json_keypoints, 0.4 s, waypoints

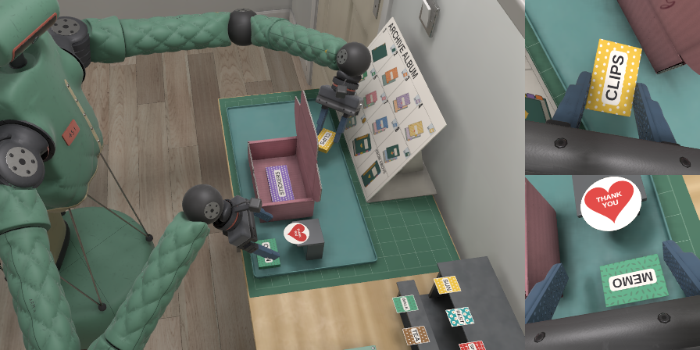R 705 -314 64, 69 15 -71, 21 -98 0, 99. L 839 13 79, -25 -51 -83, -90 44 -1, 44. Base. Camera 742 -1093 1217, -5 64 -77, 100 7 0
{"right": {"points": [622.2, -332.5, 148.8, 692.7, -256.3, 64.1, 717.7, -372.7, 63.9]}, "left": {"points": [868.4, 73.6, 178.1, 810.4, 26.8, 78.8, 867.6, -1.4, 79.1]}, "base": [0.0, 0.0, 0.000]}

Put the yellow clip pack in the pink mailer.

{"right": {"points": [622.2, -332.3, 149.0, 692.6, -256.2, 64.2, 717.6, -372.5, 64.0]}, "left": {"points": [798.6, 170.4, 207.9, 768.2, 102.6, 108.9, 829.4, 102.1, 109.3]}, "base": [0.0, -0.1, 0.000]}
